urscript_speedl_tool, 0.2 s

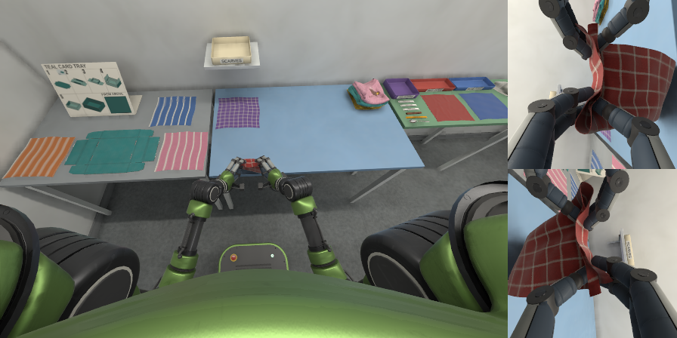R 24 662 394, -54 18 82, -1 -98 21, 0, tips 0 -5 144, 12 7 146, -12 8 146. L -53 668 393, 49 17 85, 1 98 -20, 0, tips 0 6 143, 12 -6 145, -12 -8 145. Base. Camera 1634, 0 88 48, 100 0 0

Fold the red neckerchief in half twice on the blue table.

speedl(in_tool([0.018, 0.032, -0.029, -0.03, 0.00, -0.02]), a=5) # right
rq_move(254) # right
set_thumb([0.000, 0.000, 0.000]) # right
set_index([0.000, 0.000, 0.000]) # right
set_middle([0.000, 0.000, 0.000]) # right
speedl(in_tool([0.018, -0.034, -0.033, 0.03, 0.00, 0.02]), a=5) # left
rq_move(255) # left
set_thumb([0.000, 0.000, 0.000]) # left
set_index([0.000, 0.000, 0.000]) # left
set_middle([0.000, 0.000, 0.000]) # left
set_base([0.000, 0.000, 0.00])
